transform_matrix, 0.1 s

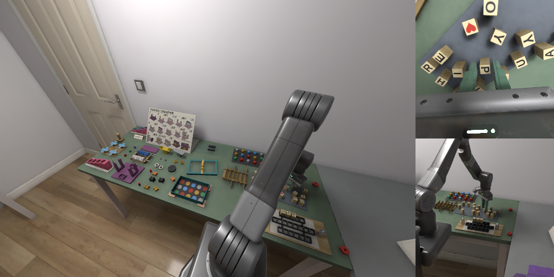R 515 -244 49, 0 0 -100, 64 77 0, 27. Base. Camera -86 28 751, 75 27 -60, 34 -94 0
matrix: -0.772 0.635 -0.001 0.515 0.635 0.772 0.002 -0.244 0.002 0.001 -1.000 0.049; gripper: 0.027
base: 0.000 0.000 0.000

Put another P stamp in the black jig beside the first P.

matrix: -0.772 0.635 0.000 0.515 0.635 0.772 0.002 -0.244 0.001 0.001 -1.000 0.040
